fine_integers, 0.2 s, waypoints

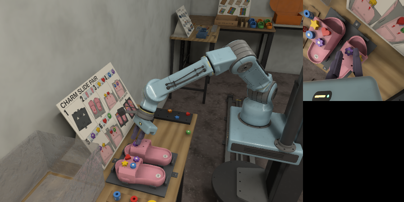R 548 489 98, 30 37 -88, 76 -65 -2, 27. Base. Camera 272 1150 673, 26 -82 -50, -95 -30 0
54833,48943,9821,-25857,-11880,-6518,2704,0,0,0

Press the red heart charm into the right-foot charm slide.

53707,46287,10493,-26217,-11405,-6465,2704,2,-5,0
